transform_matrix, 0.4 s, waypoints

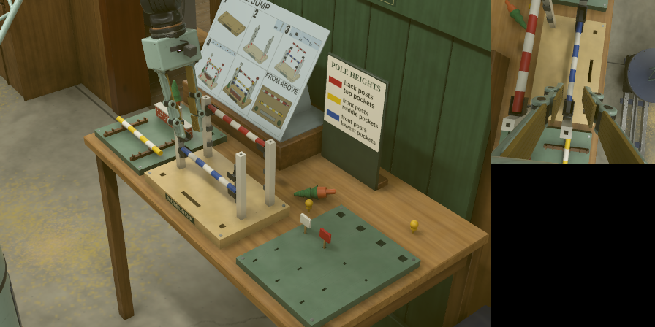R 731 239 974, 0 -28 -96, -100 0 0, 40. Camera -105 -1128 1938, 50 66 -56, 80 -60 -1
matrix: 0.004 -1.000 -0.004 0.731 -0.960 -0.002 -0.279 0.239 0.279 0.004 -0.960 0.974; gripper: 0.040

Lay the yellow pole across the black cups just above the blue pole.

matrix: 0.001 -1.000 -0.004 0.668 -0.961 0.000 -0.276 0.239 0.276 0.005 -0.961 0.975; gripper: 0.036
